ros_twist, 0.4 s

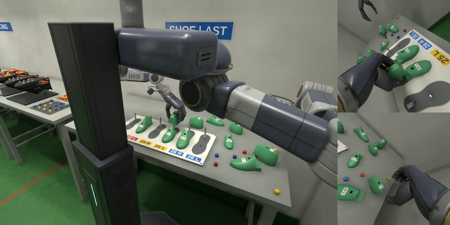R 424 -377 155, 0 0 -100, 94 35 0, 61, tips 15 9 124, 21 85 125, 4 84 125, -13 85 122, -28 87 109. L 328 88 90, 0 0 -100, -23 97 0, 36, tips 15 -21 124, 21 -72 125, 4 -73 125, -12 -69 122, -28 -68 109. Base. Camera -311 -438 545, 67 59 -45, 66 -75 0

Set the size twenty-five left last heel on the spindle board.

right_twist: {linear: {x: 0.000, y: 0.000, z: 0.000}, angular: {x: 0.00, y: 0.00, z: 0.00}}
right_gripper: {position: 0.061}
right_thumb: {thumb_x: 0.000, thumb_y: 0.000, thumb_z: 0.000}
right_index: {index_x: 0.000, index_y: 0.000, index_z: 0.000}
right_middle: {middle_x: 0.000, middle_y: 0.000, middle_z: 0.000}
right_ring: {ring_x: 0.000, ring_y: 0.000, ring_z: 0.000}
right_little: {little_x: 0.000, little_y: 0.000, little_z: 0.000}
left_twist: {linear: {x: 0.002, y: 0.001, z: -0.024}, angular: {x: 0.00, y: 0.00, z: 0.00}}
left_gripper: {position: 0.021}
left_thumb: {thumb_x: -0.002, thumb_y: 0.003, thumb_z: 0.002}
left_index: {index_x: 0.001, index_y: -0.002, index_z: 0.000}
left_middle: {middle_x: 0.000, middle_y: 0.000, middle_z: 0.000}
left_ring: {ring_x: 0.000, ring_y: 0.000, ring_z: 0.000}
left_little: {little_x: 0.000, little_y: 0.000, little_z: 0.000}
cmd_vel: {linear: {x: 0.000, y: 0.000}, angular: {z: 0.000}}
